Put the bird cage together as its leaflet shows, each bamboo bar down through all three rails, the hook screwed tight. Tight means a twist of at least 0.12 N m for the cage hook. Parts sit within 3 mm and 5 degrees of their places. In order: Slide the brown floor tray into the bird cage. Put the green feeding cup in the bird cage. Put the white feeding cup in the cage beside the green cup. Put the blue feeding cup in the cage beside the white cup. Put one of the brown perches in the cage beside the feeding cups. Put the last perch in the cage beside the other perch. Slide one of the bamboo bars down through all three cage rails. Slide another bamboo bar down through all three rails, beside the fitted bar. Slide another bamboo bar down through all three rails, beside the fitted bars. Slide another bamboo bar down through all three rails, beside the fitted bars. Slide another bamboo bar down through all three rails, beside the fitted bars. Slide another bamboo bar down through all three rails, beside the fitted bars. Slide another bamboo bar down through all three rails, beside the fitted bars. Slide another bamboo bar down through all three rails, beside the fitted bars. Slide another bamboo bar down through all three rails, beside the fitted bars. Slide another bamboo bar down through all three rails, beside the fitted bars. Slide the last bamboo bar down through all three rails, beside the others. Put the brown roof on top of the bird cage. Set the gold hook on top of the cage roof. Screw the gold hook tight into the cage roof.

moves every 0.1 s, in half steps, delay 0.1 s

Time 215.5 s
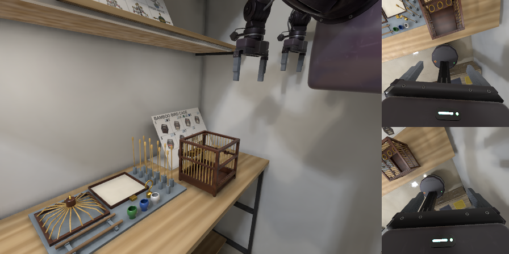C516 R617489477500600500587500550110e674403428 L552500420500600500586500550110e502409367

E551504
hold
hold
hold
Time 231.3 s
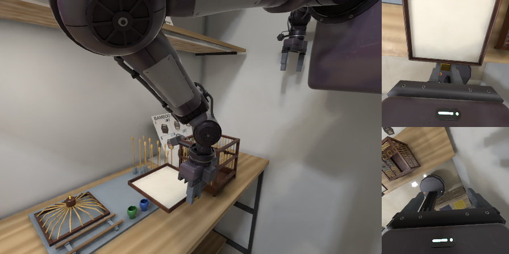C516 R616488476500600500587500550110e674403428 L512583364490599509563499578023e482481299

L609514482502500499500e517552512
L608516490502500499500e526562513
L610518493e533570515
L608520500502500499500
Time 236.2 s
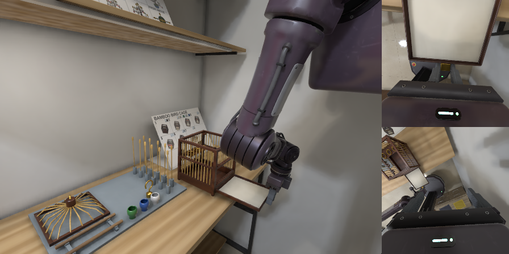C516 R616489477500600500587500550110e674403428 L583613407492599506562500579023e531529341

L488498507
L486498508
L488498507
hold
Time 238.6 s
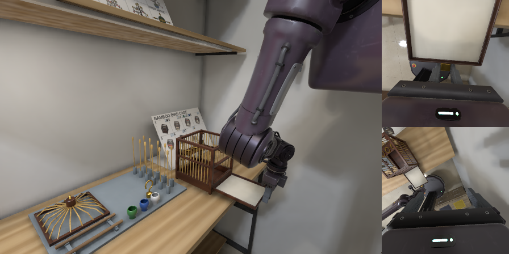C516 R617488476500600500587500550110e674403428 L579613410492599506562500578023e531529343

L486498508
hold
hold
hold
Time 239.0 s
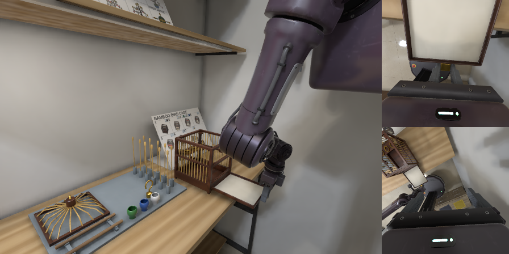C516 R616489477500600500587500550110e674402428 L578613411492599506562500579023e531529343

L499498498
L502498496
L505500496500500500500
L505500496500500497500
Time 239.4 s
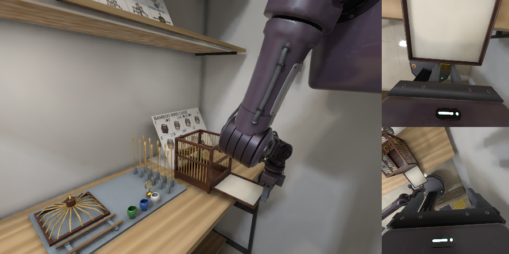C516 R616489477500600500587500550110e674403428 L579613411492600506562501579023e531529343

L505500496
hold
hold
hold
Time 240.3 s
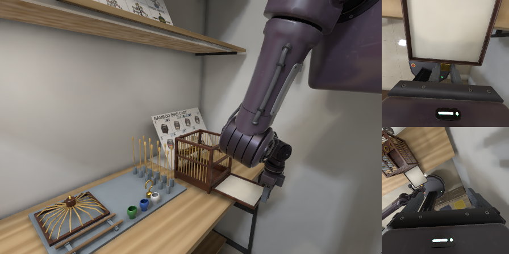C516 R616489477500600500587500550110e674403428 L578614411493600506562500579023e531529343

L491498505
hold
hold
hold
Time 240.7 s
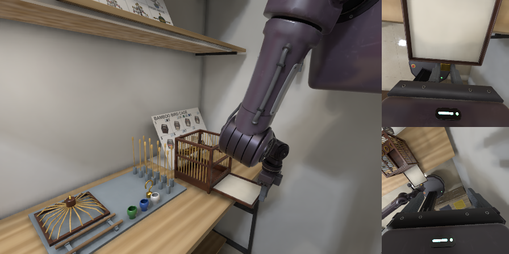C516 R616489477500600500587500550110e674403428 L577614412493600506562500579023e531529343

L479498515
L454498532
L440498543
L434498546498500501500e491490533
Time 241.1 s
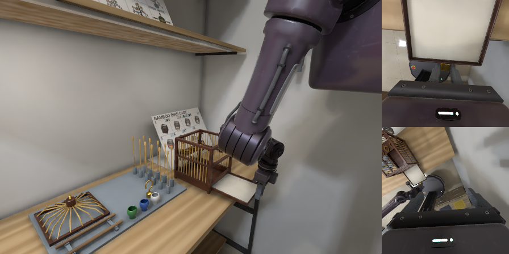C516 R617488476500600500587500550110e674403428 L571614417493600506562500578023e530528345

L431496551e489488540
L432496550e489486537
L445496540e491486533
L457496530500500500514
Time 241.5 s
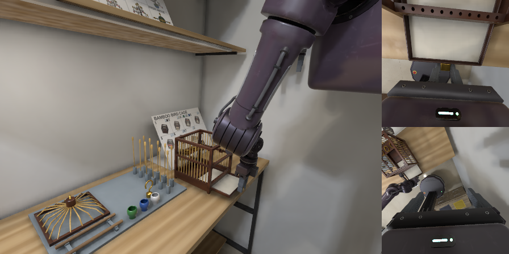C516 R616489477500600500587500550110e674403428 L556613428493600505562501578023e527525353

L477498516502500499509
L493498503
hold
hold
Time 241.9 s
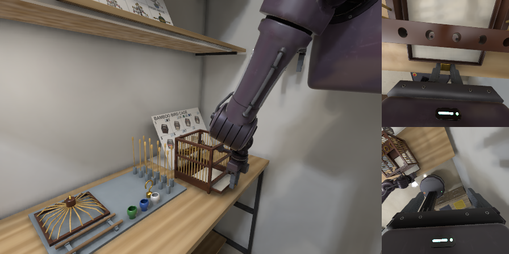C516 R617489477500600500587500550110e674403428 L552613432494600505562500578030e526524355

hold
L497498497501500502500
L493500501505500506500
L489500506510500512500
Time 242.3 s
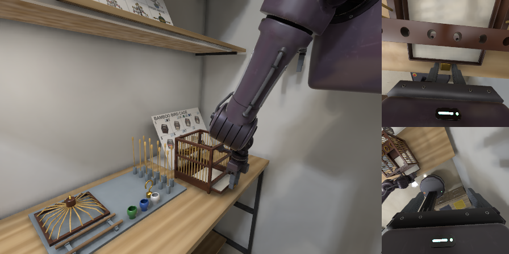C516 R617489477500600500587500550110e674403428 L551613432493600506562500578032e525524354

L485500510515500519500
L480500511517500525500
L479500512521500526500
L480500514521498526500
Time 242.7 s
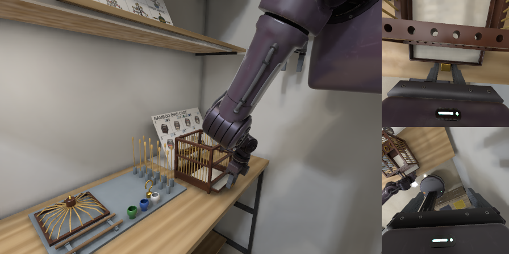C516 R617488476500600500587500550110e674403428 L548614435477596517562501578032e521522355

L479500512520498525500
L482498512518500522500
L482498509513500516500
L483498511508500509500
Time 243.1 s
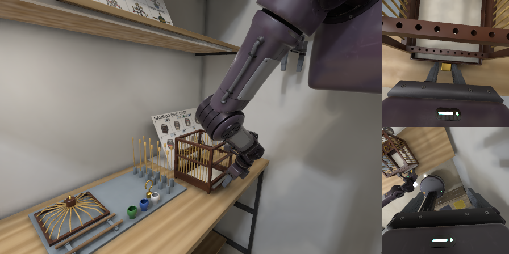C516 R617489477500600500587500550110e674403428 L544614438461587530561501579032e519519360

L482498509
L486498508
L490498503
hold
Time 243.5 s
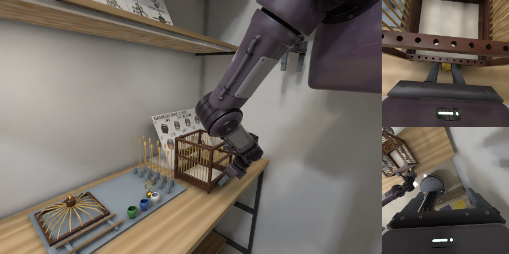C516 R616489477500600500587500550110e674403428 L541614440458585531561501579032e518518361

hold
hold
L511480481500498500518
L517464458502496499500
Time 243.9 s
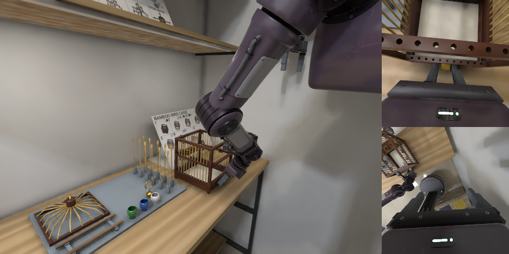C516 R617489477500600500587500550110e674403428 L541612439458585531561501579032e517519360

L493464431502488499500
L457472411500476500500
L438478407499472498500e449494431
L433480405500472497500
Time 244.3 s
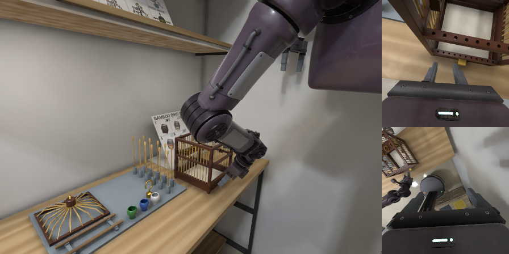C516 R617488476500600500587500550110e674403428 L535605422455586525549500587050e507518346

L433480407502472499500
L433480407499472498500
L432480409499472498500
L430480410500470500500
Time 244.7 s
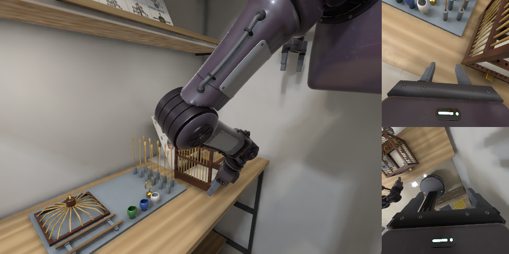C516 R616489477500600500587500550110e674403428 L520601402453587515529499596050e498514327

L425480417500470500500
L419482424499470498500
L410486436499468498500
L405488448499468498500
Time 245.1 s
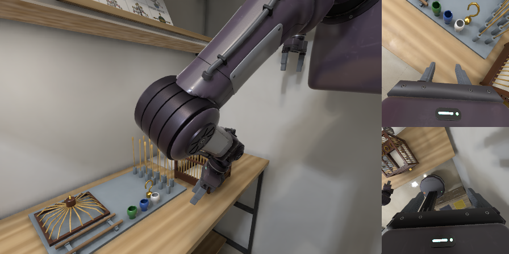C516 R616488476500600500587500550110e674403428 L501597386451587503505499600050e498510308

L398488466500470500500e535510457
L392490481500468500500e536520484
L389494497500470500500
L394498506499472498500
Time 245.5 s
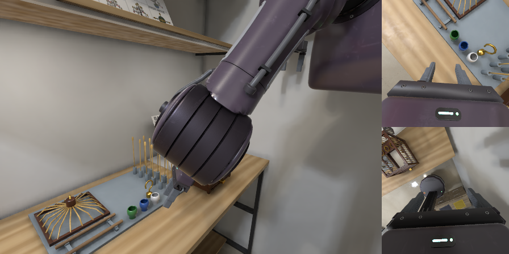C516 R616488476500600500587500550110e674403428 L478596381453588492482500598050e506514302

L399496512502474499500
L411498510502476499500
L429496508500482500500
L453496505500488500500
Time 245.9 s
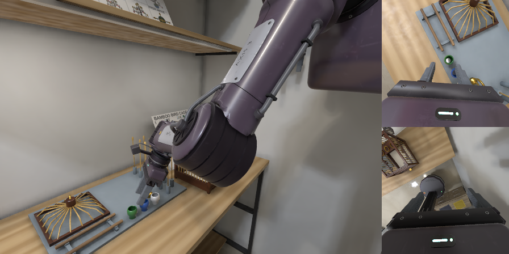C516 R616488476500600500587500550110e674403428 L458596383457589483465500594050e509519312

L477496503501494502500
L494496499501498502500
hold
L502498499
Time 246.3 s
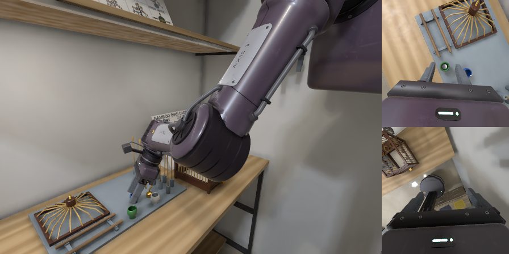C516 R616488476500600500587500550110e674403428 L455595384457589482462500593050e509519313

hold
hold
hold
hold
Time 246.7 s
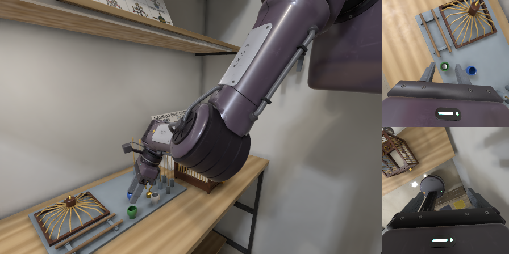C516 R616488476500600500587500550110e674403428 L455596384457589483462500593050e509519313

L502522499
L502544499
L502550499
L503548500
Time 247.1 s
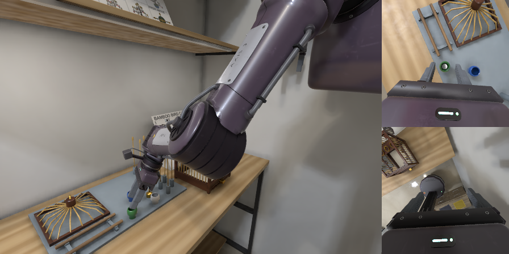C516 R616488476500600500587500550110e674403428 L455603384457589482462500593050e507519316

L503542500
L502532499
L500516497
L502504496
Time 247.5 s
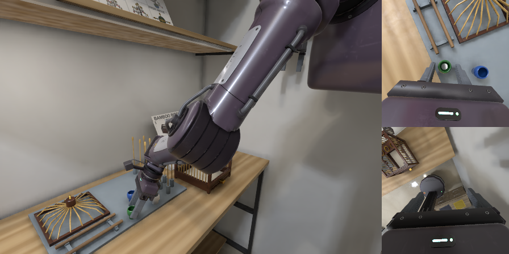C516 R616488476500600500587500550110e674403428 L455611384457589482462500593050e507519319

hold
L502498499500500500478
hold
hold
hold
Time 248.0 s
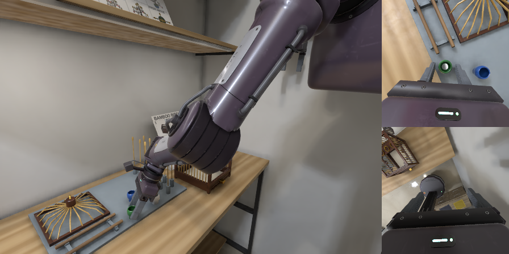C516 R616488476500600500587500550110e674403428 L455611384457589482462500593050e507519319

hold
hold
L502494499
L502478499500500500495e495496497
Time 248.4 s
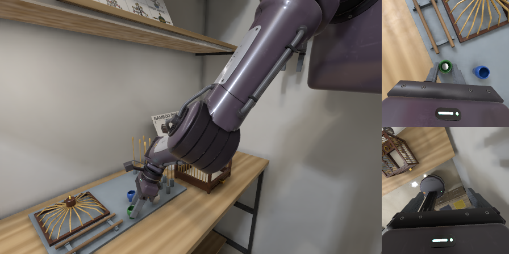C516 R616488476500600500587500550110e674403428 L455611384457589482462500593032e507519319

L502456499
L500438497
L503430497
L502438496
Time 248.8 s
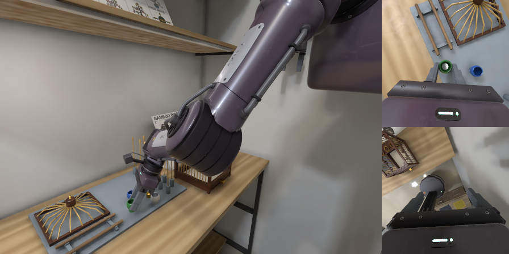C516 R616488476500600500587500550110e674403428 L455600384457589483462500593032e508519314

L500454497
L500474500
hold
hold
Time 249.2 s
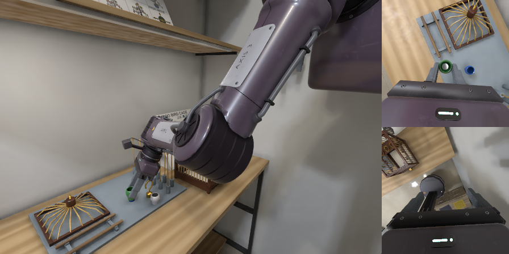C516 R616488476500600500587500550110e674403428 L455592384457589482462500593032e509520313

hold
hold
hold
L503498497
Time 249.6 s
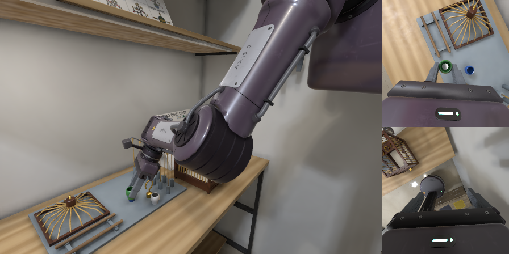C516 R616488476500600500587500550110e674403428 L455592384457589482462500593032e509520313

hold
hold
hold
L509472505500502500500
L521446514500508500500
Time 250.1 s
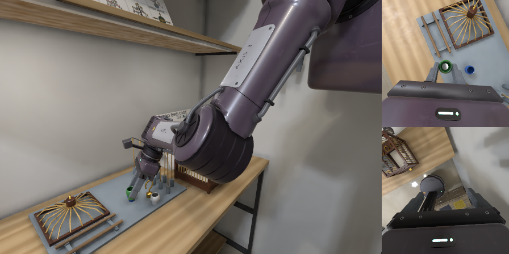C516 R616488476500600500587500550110e674403428 L456592384457589482462500593032e510520313

L542440530500516497500
L559444545500524497500
L567446554499528498500
L572450558497528497500
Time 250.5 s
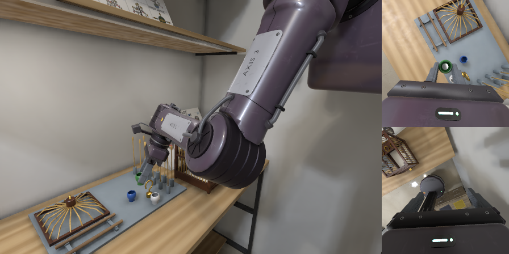C516 R616488476500600500587500550110e674403428 L466579392456589489476500597032e516523314

L570452559497528497500
L570454559499530496500e527518543
L569458560500530497500e527516550
L569460563500530497500e525514554
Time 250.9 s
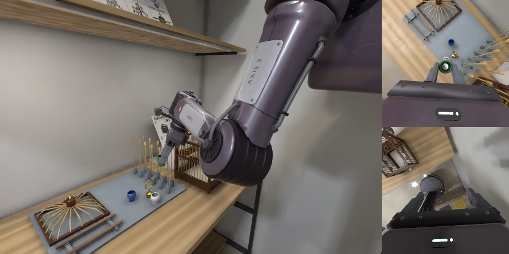C516 R616489476500600500587500550110e674403428 L481568406457590498499502600032e522527323

L568464568499530496500e522510556
L565468574499532496500e519506562
L560474578499532496500
L557478583499532496500
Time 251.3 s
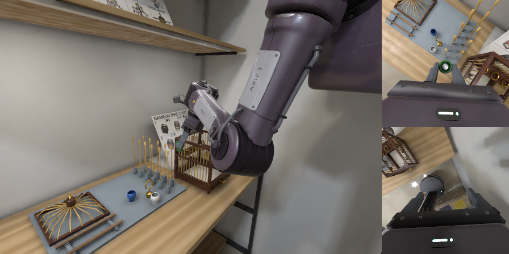C516 R616488476500600500587500550110e674403428 L496561422460591507523502597032e526529336

L553482585500532497500
L547486588500530497500
L544492590502530496500
L541496593502530496500
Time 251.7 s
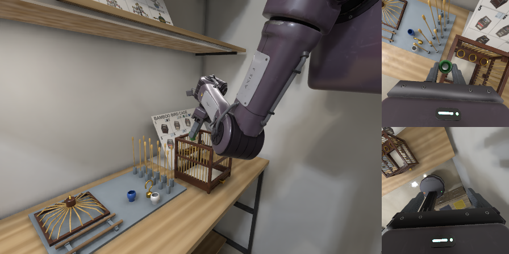C516 R616489477500600500587500550110e674403428 L507558442465592515545503589032e526525351

L537498594500530497500
L536500592499530496500
L534502583501528494500
L529502571502524496500
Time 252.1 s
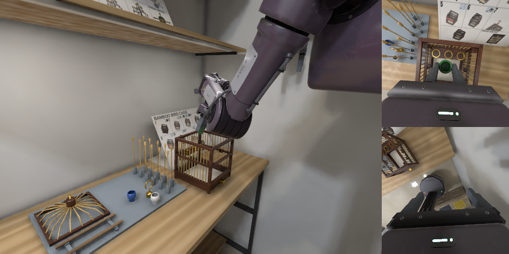C516 R617489477500600500587500550110e674403428 L516558463472593522565502576032e525517367

L519508546502516499500e488462546
L510512525502508499500
L502508509
hold
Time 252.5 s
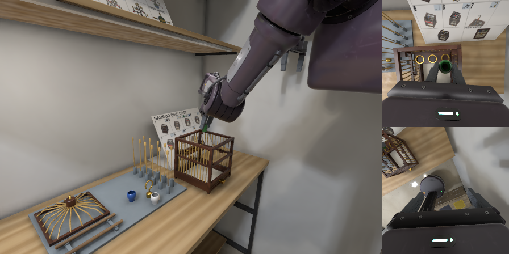C516 R617489477500600500587500550110e675403428 L520560474475594525572501569032e523512374

hold
hold
hold
hold
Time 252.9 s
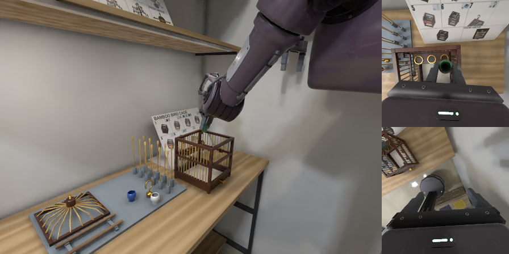C516 R617488476500600500587500550110e675403428 L520560474475594525572501569032e523512374

hold
L499498496
hold
hold
L499498496
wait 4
L493522501
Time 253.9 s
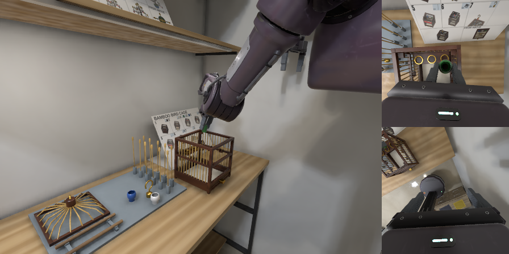C516 R617489477500600500587500550110e674403428 L520560473475594525572501569032e523512374

L489546506
L486556508503502500500
L486558508
L488548504503500500500
